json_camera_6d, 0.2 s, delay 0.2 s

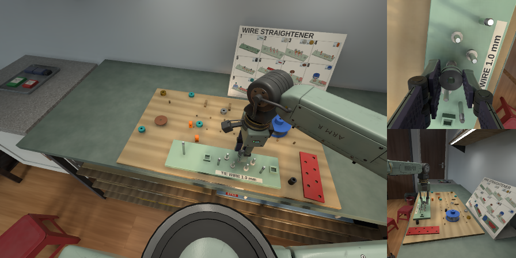R 159 75 549, 0 63 77, -4 77 -63, 26. Base. Camera 1316, 0 -63 -77
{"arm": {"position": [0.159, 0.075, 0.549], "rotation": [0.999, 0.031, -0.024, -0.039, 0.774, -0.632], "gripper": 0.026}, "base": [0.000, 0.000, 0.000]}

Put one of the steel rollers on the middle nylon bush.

{"arm": {"position": [0.159, 0.079, 0.554], "rotation": [0.999, 0.031, -0.024, -0.039, 0.774, -0.632], "gripper": 0.023}, "base": [0.000, 0.000, 0.000]}
